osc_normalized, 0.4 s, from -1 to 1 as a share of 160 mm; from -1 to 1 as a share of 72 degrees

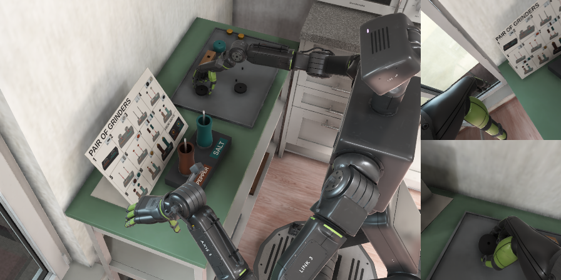R 626 -317 807, 7 37 -93, 98 -20 0, 29, tips 15 17 125, 15 79 126, 6 43 74, -10 40 66, -22 39 60. L 475 369 1025, 0 0 -100, -100 0 0, 96, tips 15 12 123, 21 -106 124, 4 -106 125, -13 -107 122, -28 -104 102. Base. Camera 135 848 2085, 23 -58 -78, -93 -36 0

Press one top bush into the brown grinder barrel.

[-0.005, 0.026, 0.113, 0.000, 0.000, 0.000, 0.74, 0.007, 0.044, -0.011, 0.005, -0.053, -0.012, 0.000, -0.004, -0.015, 0.000, 0.000, -0.015, 0.005, 0.000, -0.019, 0.000, 0.000, 0.000, 0.000, 0.000, 0.000, -1.00, 0.000, 0.000, 0.000, 0.000, 0.000, 0.000, 0.000, 0.000, 0.000, 0.000, 0.000, 0.000, 0.000, 0.000, 0.000, 0.000, 0.000, 0.000]
